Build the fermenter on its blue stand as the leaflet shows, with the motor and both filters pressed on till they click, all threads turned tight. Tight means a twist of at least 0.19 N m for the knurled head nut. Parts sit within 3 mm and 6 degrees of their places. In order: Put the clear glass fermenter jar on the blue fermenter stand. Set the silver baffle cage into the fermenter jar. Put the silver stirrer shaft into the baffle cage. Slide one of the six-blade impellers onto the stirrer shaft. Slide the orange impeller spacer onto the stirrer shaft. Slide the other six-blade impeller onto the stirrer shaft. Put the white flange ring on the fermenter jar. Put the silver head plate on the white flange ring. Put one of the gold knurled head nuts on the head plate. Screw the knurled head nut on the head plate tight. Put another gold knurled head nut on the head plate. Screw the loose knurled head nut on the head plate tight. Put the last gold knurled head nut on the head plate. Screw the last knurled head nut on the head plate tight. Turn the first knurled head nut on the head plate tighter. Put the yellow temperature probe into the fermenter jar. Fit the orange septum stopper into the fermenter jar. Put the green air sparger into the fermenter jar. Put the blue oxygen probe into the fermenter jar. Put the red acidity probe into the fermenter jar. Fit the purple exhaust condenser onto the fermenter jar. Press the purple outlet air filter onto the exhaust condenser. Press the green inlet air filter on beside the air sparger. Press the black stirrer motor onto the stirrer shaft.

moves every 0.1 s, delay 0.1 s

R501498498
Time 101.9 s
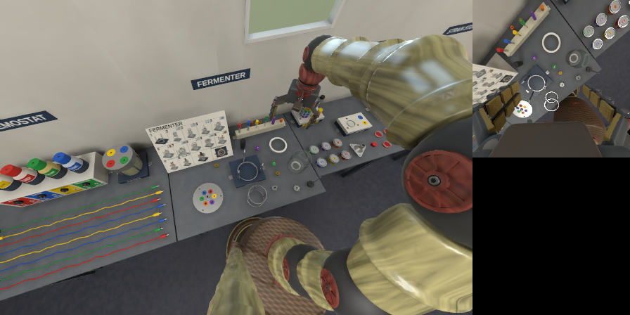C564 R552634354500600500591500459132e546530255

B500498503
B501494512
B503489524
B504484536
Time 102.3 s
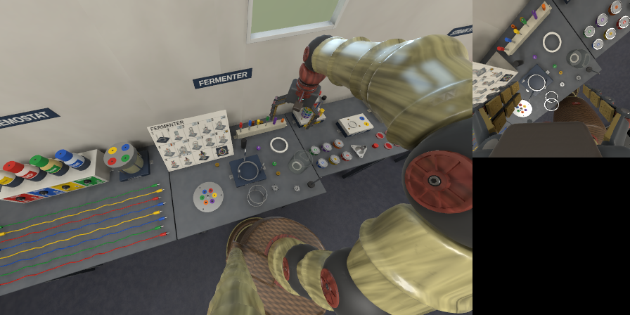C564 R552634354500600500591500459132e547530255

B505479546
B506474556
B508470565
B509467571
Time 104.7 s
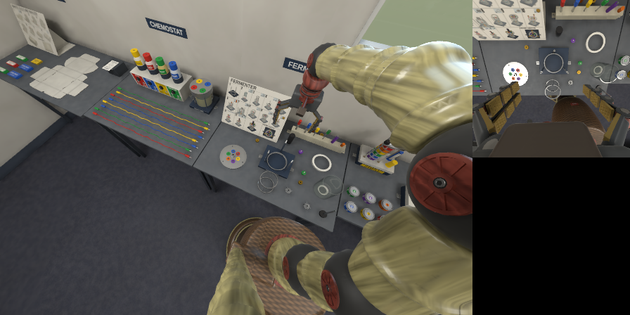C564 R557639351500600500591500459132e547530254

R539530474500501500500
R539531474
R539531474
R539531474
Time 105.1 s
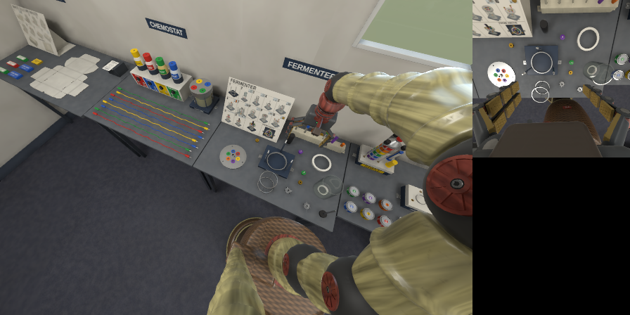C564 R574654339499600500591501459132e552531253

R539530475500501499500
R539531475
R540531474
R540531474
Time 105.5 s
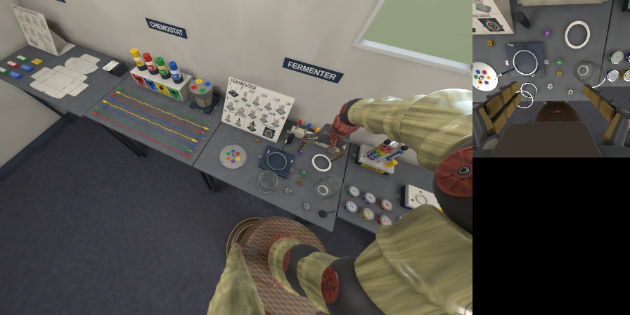C564 R591668329499600500591501458132e558533255

R539531474
R539531475500501499500
R540531475
R539531475
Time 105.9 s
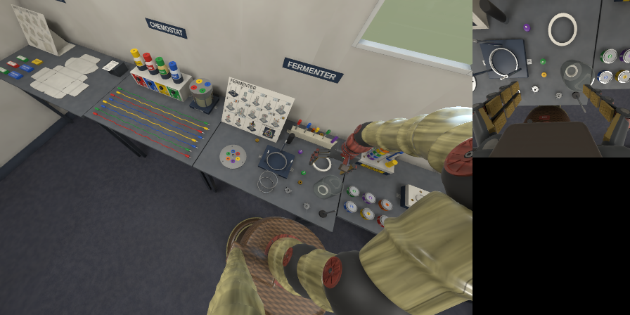C564 R605680320498600500590502457132e564536258

R537529476
R534527478
R525519484500501498500
R515512490
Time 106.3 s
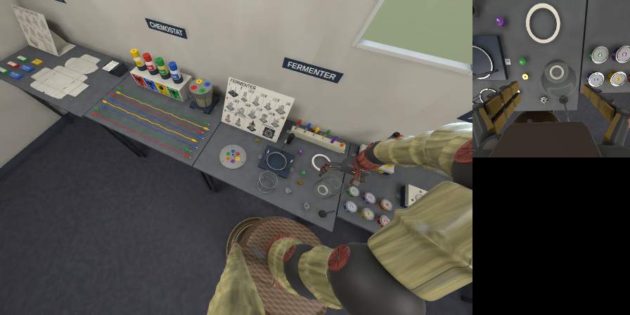C564 R620693310498600500590502457132e575542261

R507504496
R502500498
hold
R499499500500500500500
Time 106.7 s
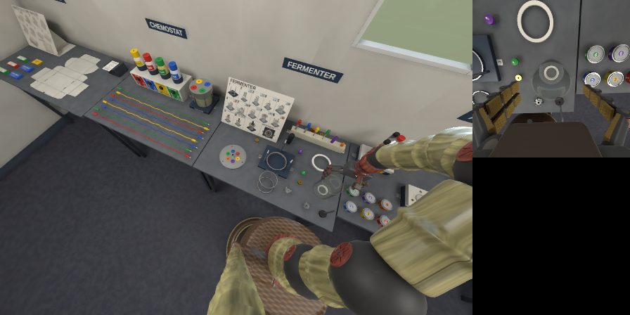C564 R623695308500600500590500456132e578543262

hold
R500499499
R500498499
hold
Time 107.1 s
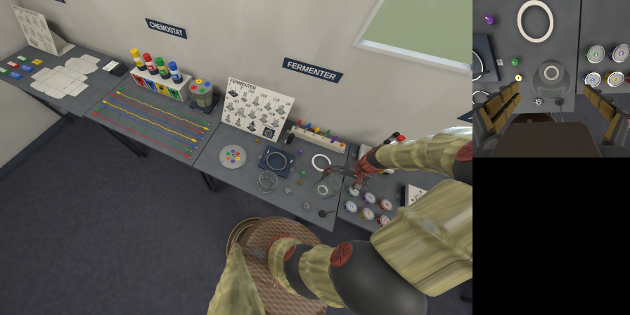C564 R623695308500600500590500456132e579543262

hold
hold
R499498499
R499497499
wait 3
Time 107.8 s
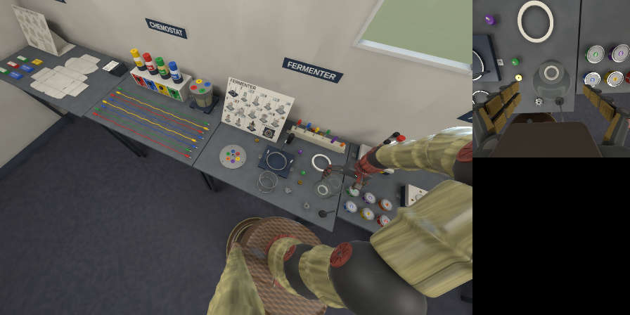C564 R623695309500600500590500456132e578543262

R499509498
R499518497
R499521497
R500517499
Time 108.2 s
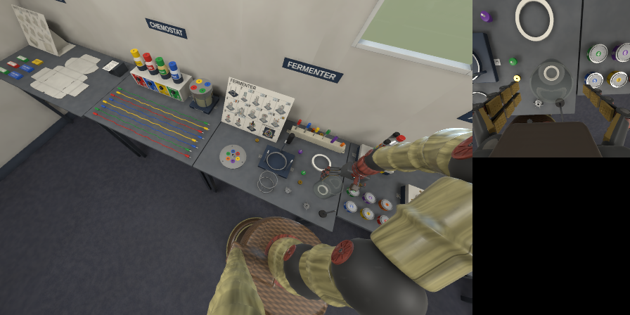C564 R623700308499600500590500456132e580545264

R499516499
R499515498
R499516498
R499514499
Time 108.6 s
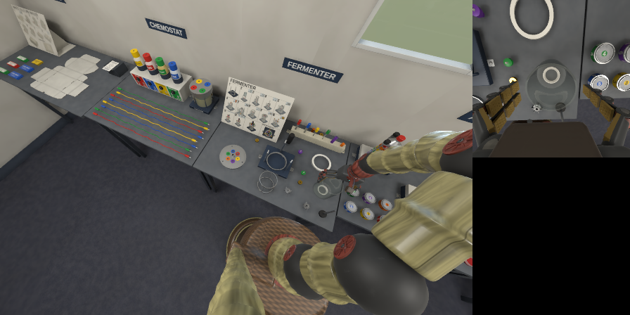C564 R622708308499600500590500456132e584549268

R499508500
hold
hold
R500498499500500500471
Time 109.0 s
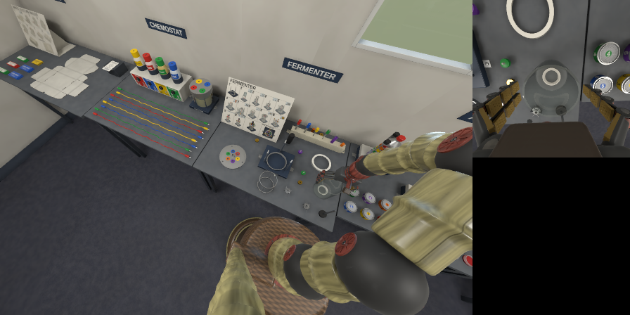C564 R622711308500600500590500456132e586552270

hold
hold
hold
hold
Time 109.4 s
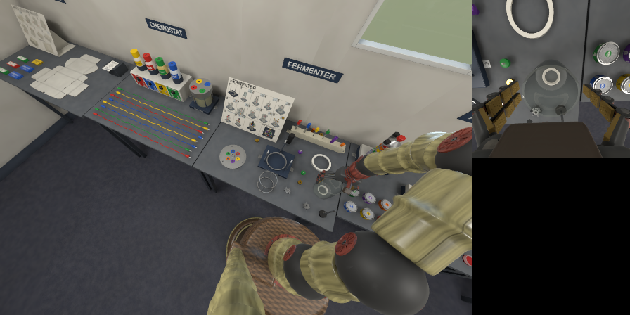C564 R623711308499600500590500456132e586552270

hold
R499499499
hold
hold
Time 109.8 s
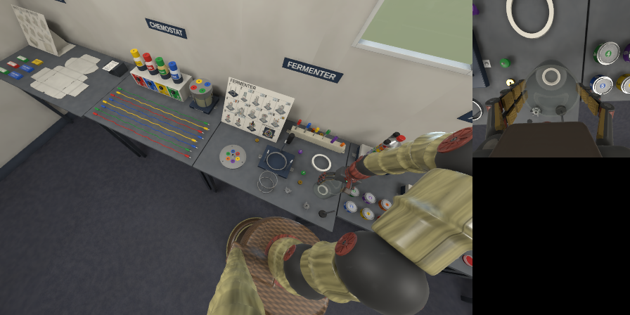C564 R623711308500600500590500456107e586552270

hold
hold
R499499499500500499494
hold
hold
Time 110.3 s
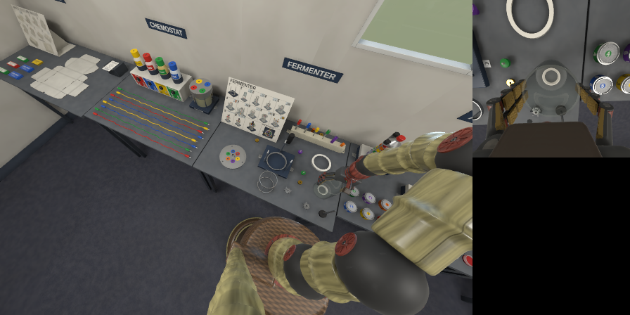C564 R622711308500600500590500456107e586552270

R500499499500500500500
hold
hold
hold
R496486501
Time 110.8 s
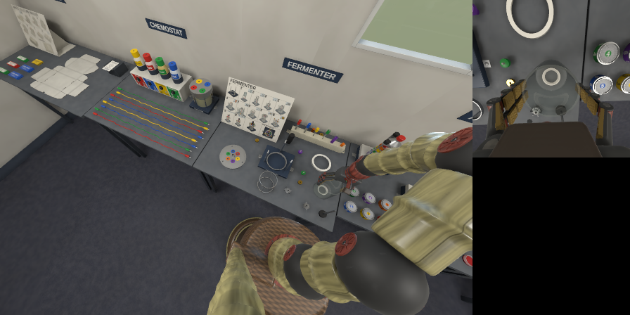C564 R623711308500600500590500456107e586552270

R492473505
R483462512
R473458518500501500500
R468458522500502500500
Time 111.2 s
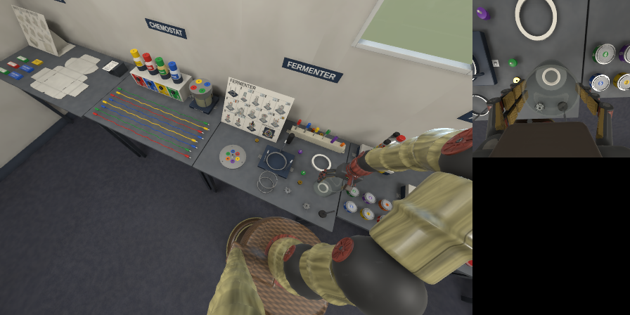C564 R619702310500600500590500456107e579547266

R467458523500502500500
R467459522500502500500
R468459523501502501500
R468459522501502501500
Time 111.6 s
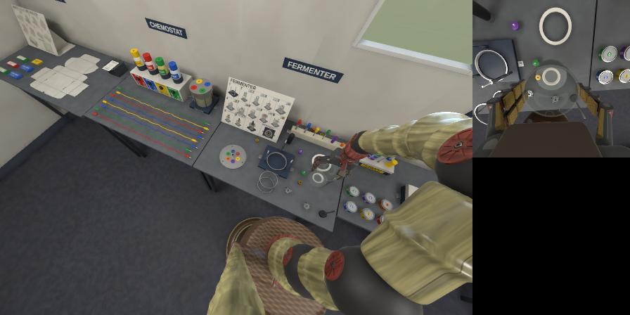C564 R606686320501600499588499453107e567539261

R467459523
R465463525500502500500
R462469527
R459478529501502501500
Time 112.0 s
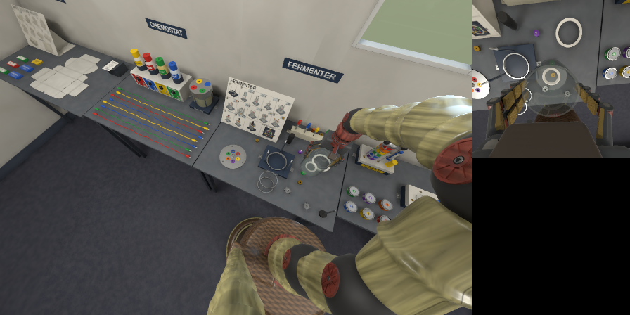C564 R591670330501600499587499451107e558534257

R457486530501502501500
R456493530501503501500
R456498531
R459506528501502501500
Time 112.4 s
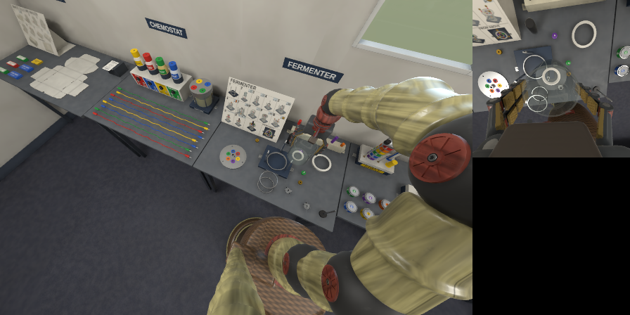C564 R573664343501600499585499448107e553534260

R466515523501502501500
R480528513
R493538504
R500543499
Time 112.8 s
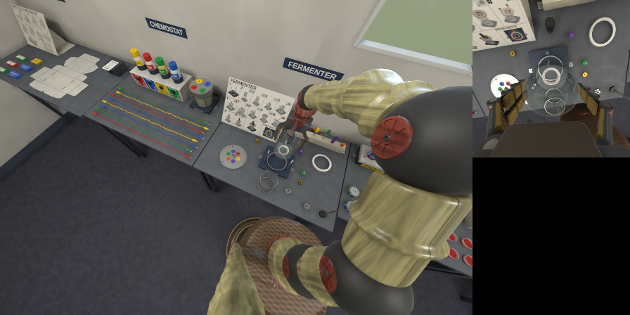C564 R560671352500600500584499446107e550538270

R501542498
R501536498
R500527499
R500517499
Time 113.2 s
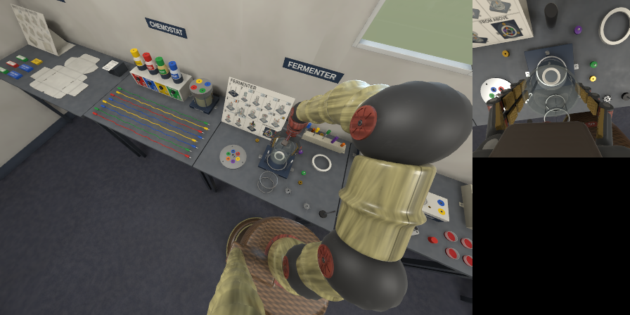C564 R559690352500600500584500446107e551545280

R501511498
R501504498
R501500499
hold
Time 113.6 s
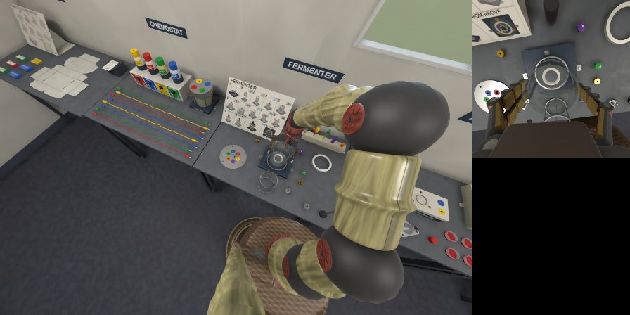C564 R559696352500600500584500446107e551548283

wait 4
R501497498
hold
R501497498
hold
hold
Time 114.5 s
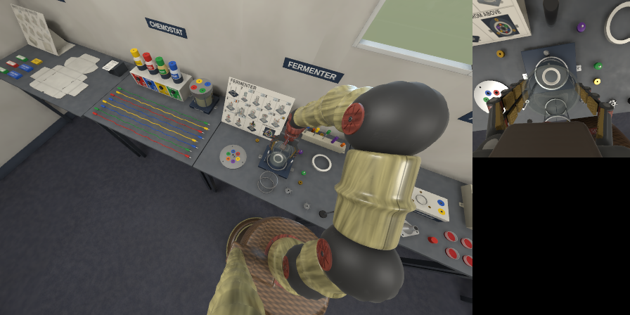C564 R560696352500600500584500446107e552548284

R501506498499500500500
R502514497499500501500
R502516497
R501511499
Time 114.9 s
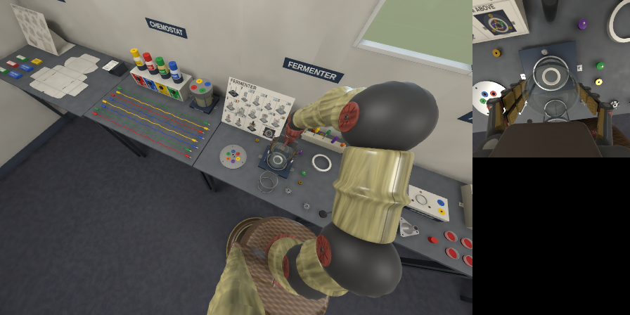C564 R560701352499600499584500446107e552550286

R500508499
R500507498
R501503498
hold
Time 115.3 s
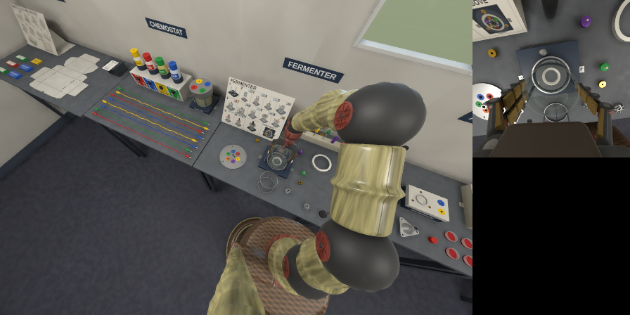C564 R560706352499600499584500446107e553553289

hold
R500498499
R500499499500500500513
hold
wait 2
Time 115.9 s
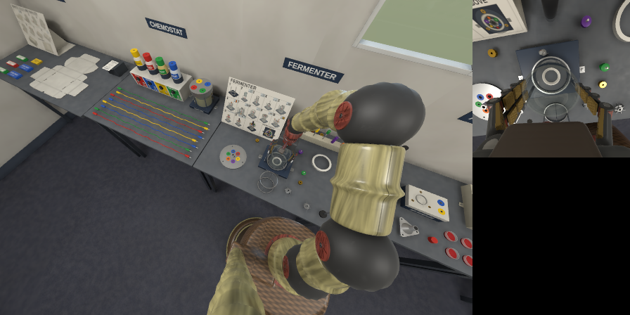C564 R560706352499600499584501446108e553553290

hold
hold
R501497498
R501488498
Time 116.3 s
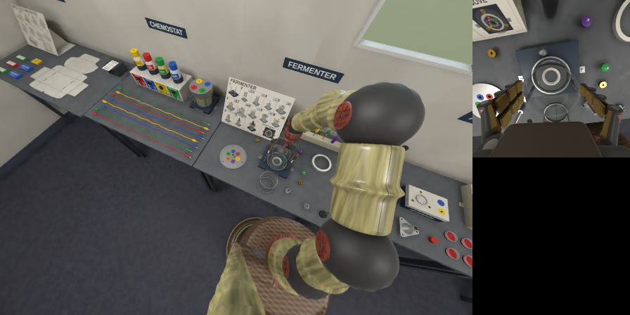C564 R560706352499600499584501446120e553553290

R501477499
R500464499500500499500
R498458495500499499460
R492464483500491499460
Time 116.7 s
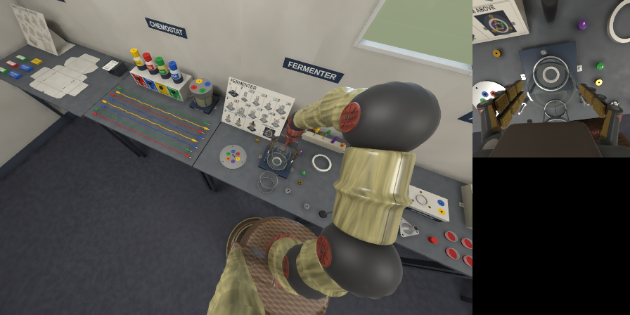C564 R560698352499600500584500446120e552549284

R486477470500481500460
R481491461500475500500
R479499457500473500500
R478507456499473501460
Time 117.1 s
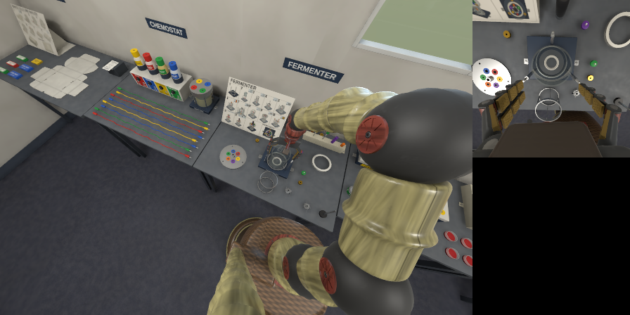C564 R554687342500600501594500467116e548541271

R479511458499474501460
R481513461499476500460
R483513464500478500460
R488509473500484501460
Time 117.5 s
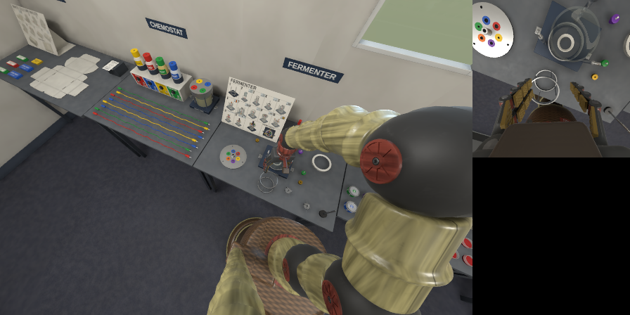C564 R545692325501600500600499505082e545538263

R493505483499490501460
R497501492499495501467
R499500496
hold
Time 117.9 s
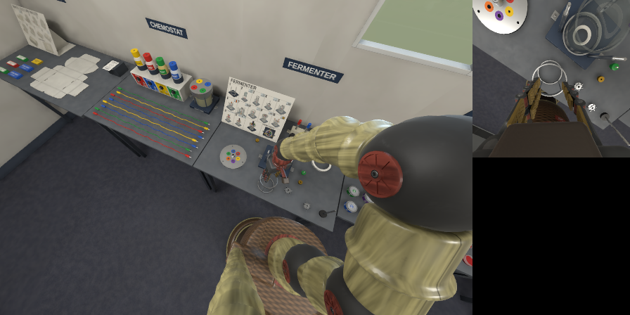C564 R541696317500600500597500523041e544538261

hold
hold
R500510498501509500500
R499521498501517500500
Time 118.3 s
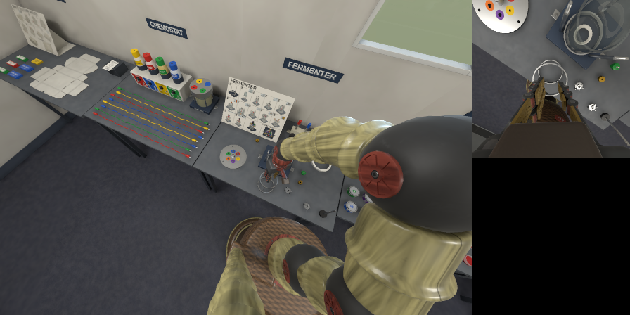C564 R541696317500600500597500523030e544538261

R499529498500513500500
R500530500
R501532498e498520532
R501531498e498520532
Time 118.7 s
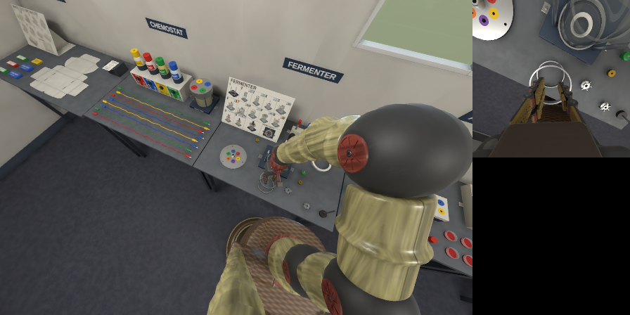C564 R541707317500600500600500507030e543544271

R500531498e498521531
R500530499
R500527498
R501521498501500500529
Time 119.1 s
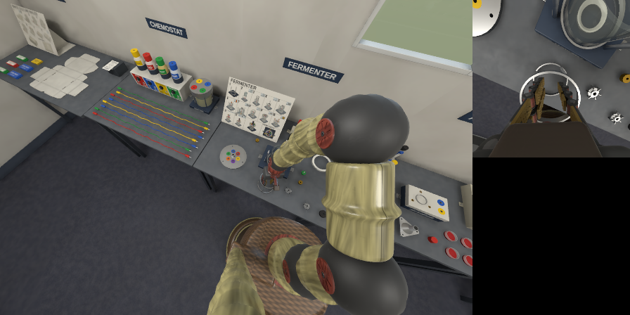C564 R541721317500600500600500507030e542553284

R501511499
hold
hold
hold
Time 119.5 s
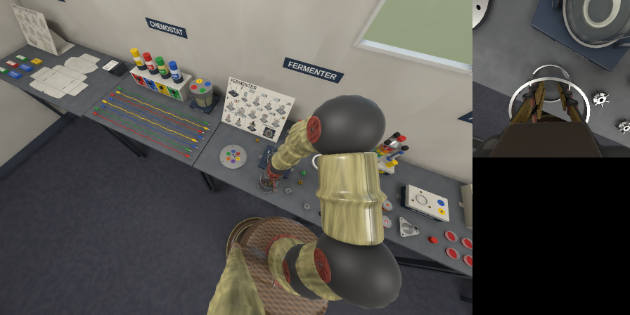C564 R541727316500600500600500507031e542558288

hold
hold
hold
hold
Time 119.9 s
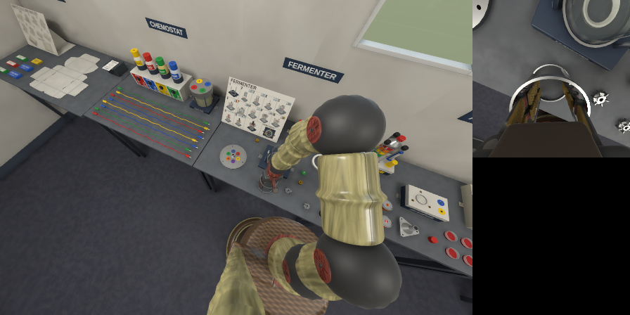C564 R541727316500600500600500507052e542558288

hold
hold
hold
hold
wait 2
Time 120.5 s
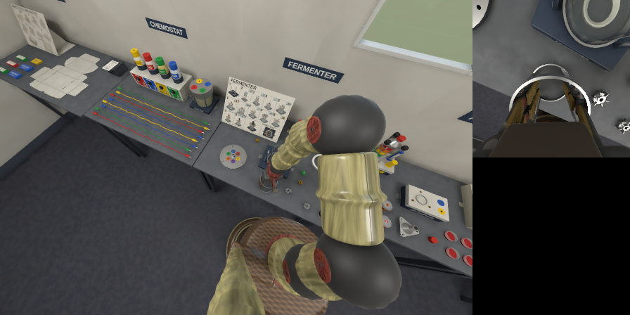C564 R541727316500600500600500507054e542558288

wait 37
R501487500
R502473502500501500500
R504459506500503500500
R506453510500505500500
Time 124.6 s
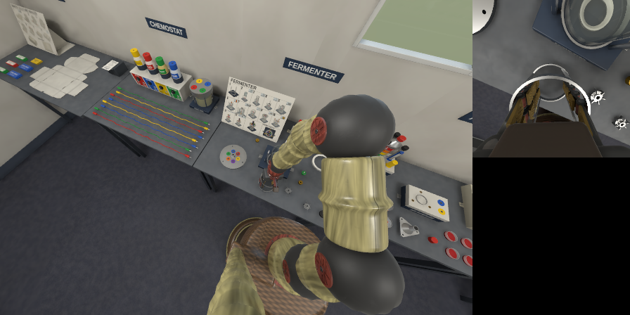C564 R541722317500600501600500506055e542554284

R508450513500506500500
R508449515500506500500
R509449516500506500500
R510450518499507500500
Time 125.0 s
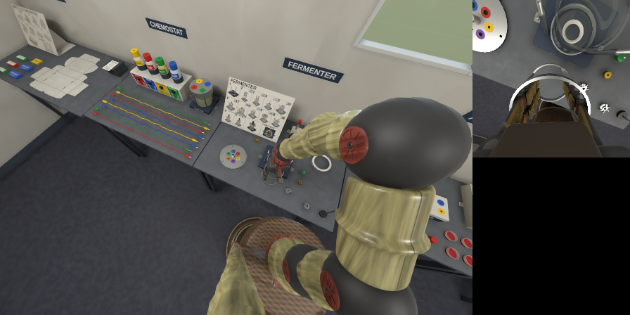C564 R544702322500600501600500499055e544542270

R514457524499511500500
R518465533500514500500
R522476540500517500500
R523484543500518499500
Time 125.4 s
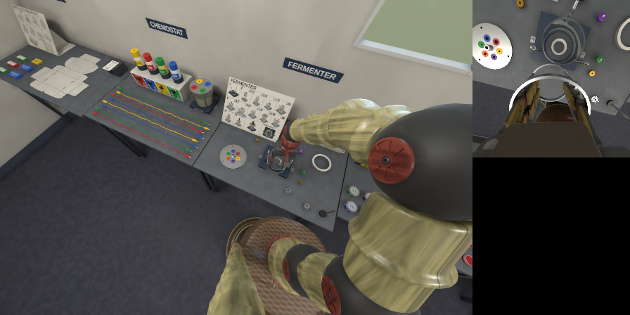C564 R550684333500600500599500483055e547537264

R523495542500518499500
R521502538501516500500
R514511522501510500500
R505516506
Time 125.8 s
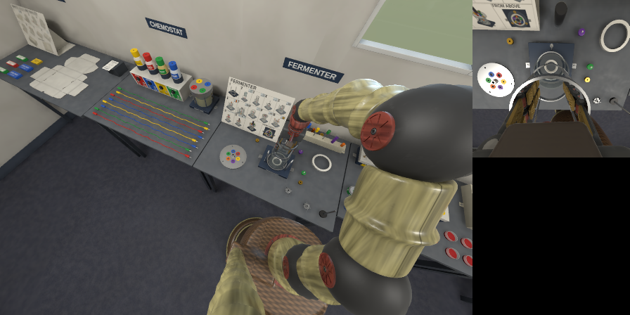C564 R559682350500600500591500459055e550541274

R500516498
R500511497
R501505498
R501501499
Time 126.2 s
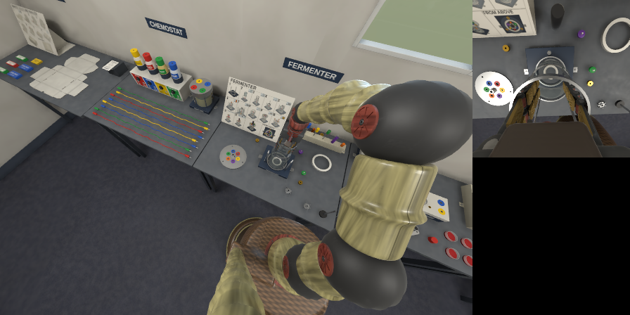C564 R560688352500600500590500456055e551544279

hold
hold
hold
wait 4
R500503498
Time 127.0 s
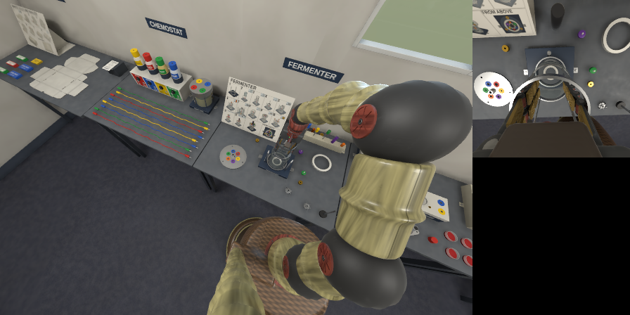C564 R560689352500600500590500456055e551544280

R499508497499501500500
R499510497
R500509498
R501514498
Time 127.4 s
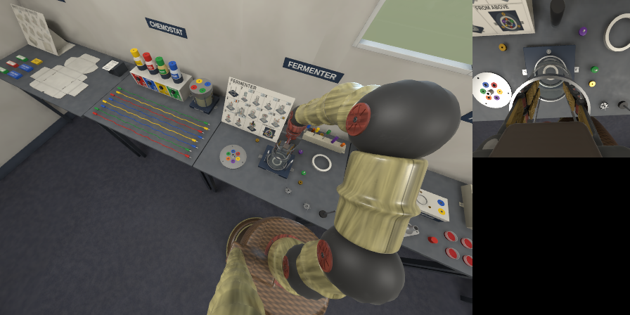C564 R560693352500600499589500455055e551546282

R501520498
R500528499
R500532500
R500534498
